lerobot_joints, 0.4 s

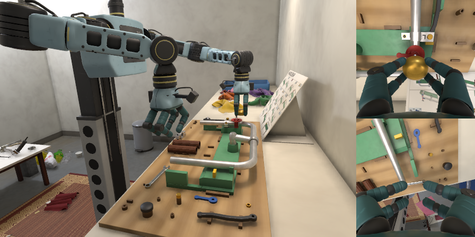R joints 81 85 -95 114 -96 78 -44, 395 -381 162, 0 0 -100, -28 -96 0, 25, tips 19 -21 109, 19 20 109, -19 20 109, -19 -21 109. L joints 73 13 -83 59 -105 84 136, 564 71 124, 0 0 -100, 1 100 0, 34, tips 19 24 130, 19 -26 130, -19 -25 131, -19 25 131. Torso joints 749. Base. Camera 596 -900 364, -30 92 -26, 95 30 -6
{"right_j1.pos": 81.4, "right_j2.pos": 84.7, "right_j3.pos": -94.8, "right_j4.pos": 114.3, "right_j5.pos": -96.3, "right_j6.pos": 78.1, "right_j7.pos": -43.6, "right_grip.pos": 22, "right_thumb_x.pos": 18.6, "right_thumb_y.pos": -20.9, "right_thumb_z.pos": 108.6, "right_index_x.pos": 18.6, "right_index_y.pos": 20.3, "right_index_z.pos": 108.6, "right_middle_x.pos": -18.6, "right_middle_y.pos": 20.3, "right_middle_z.pos": 109.3, "right_ring_x.pos": -18.6, "right_ring_y.pos": -20.7, "right_ring_z.pos": 109.3, "left_j1.pos": 73.4, "left_j2.pos": 12.9, "left_j3.pos": -83.4, "left_j4.pos": 59.1, "left_j5.pos": -105.5, "left_j6.pos": 84.1, "left_j7.pos": 135.6, "left_grip.pos": 30, "left_thumb_x.pos": 19.2, "left_thumb_y.pos": 24.4, "left_thumb_z.pos": 129.9, "left_index_x.pos": 18.6, "left_index_y.pos": -25.5, "left_index_z.pos": 130.4, "left_middle_x.pos": -18.6, "left_middle_y.pos": -25.2, "left_middle_z.pos": 130.5, "left_ring_x.pos": -18.6, "left_ring_y.pos": 24.7, "left_ring_z.pos": 130.5, "t1.pos": 748.7, "forward.pos": 0.0, "left.pos": 0.0, "turn_left.pos": 0.0}

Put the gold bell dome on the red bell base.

{"right_j1.pos": 81.4, "right_j2.pos": 84.7, "right_j3.pos": -94.8, "right_j4.pos": 114.3, "right_j5.pos": -96.3, "right_j6.pos": 78.1, "right_j7.pos": -43.6, "right_grip.pos": 22, "right_thumb_x.pos": 18.6, "right_thumb_y.pos": -20.9, "right_thumb_z.pos": 108.5, "right_index_x.pos": 18.6, "right_index_y.pos": 20.3, "right_index_z.pos": 108.5, "right_middle_x.pos": -18.6, "right_middle_y.pos": 21.0, "right_middle_z.pos": 109.3, "right_ring_x.pos": -18.6, "right_ring_y.pos": -20.7, "right_ring_z.pos": 109.2, "left_j1.pos": 72.3, "left_j2.pos": 15.8, "left_j3.pos": -83.9, "left_j4.pos": 65.7, "left_j5.pos": -106.0, "left_j6.pos": 84.1, "left_j7.pos": 139.2, "left_grip.pos": 17, "left_thumb_x.pos": 18.7, "left_thumb_y.pos": 5.6, "left_thumb_z.pos": 123.4, "left_index_x.pos": 19.6, "left_index_y.pos": 5.4, "left_index_z.pos": 117.4, "left_middle_x.pos": -17.6, "left_middle_y.pos": 4.7, "left_middle_z.pos": 117.5, "left_ring_x.pos": -17.6, "left_ring_y.pos": -4.4, "left_ring_z.pos": 118.5, "t1.pos": 748.7, "forward.pos": 0.1, "left.pos": -0.1, "turn_left.pos": 0.0}
